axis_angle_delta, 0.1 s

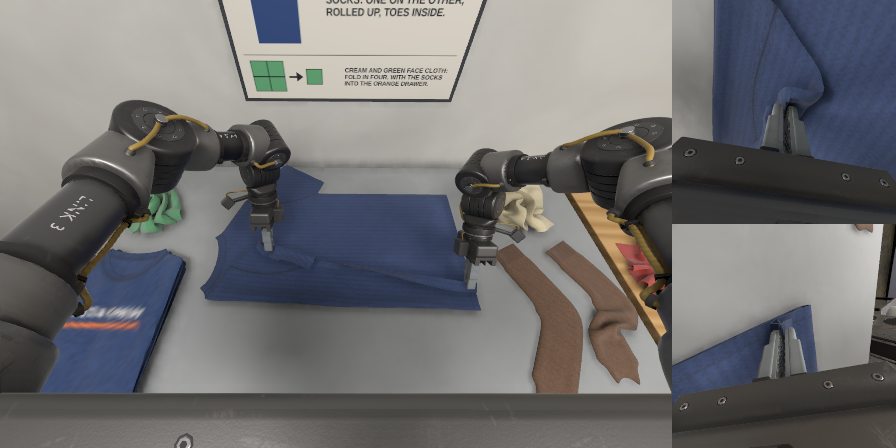R 416 -333 851, -59 0 -80, -80 1 59, 5. L 518 179 862, -43 1 -90, 90 0 -43, 4. Base. Head 0 54. Camera 124 -1 1511, 58 0 -81, 0 -100 0

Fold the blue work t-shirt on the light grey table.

right position: -0.8 0.1 1.0; rotation: 0.01 -1.00 0.00 6.1; gripper: 0.7
left position: -2.4 0.0 2.8; rotation: -0.10 -0.99 0.00 4.9; gripper: 0.6
base: 0.0 0.0 0.0
head: 0.1 0.0
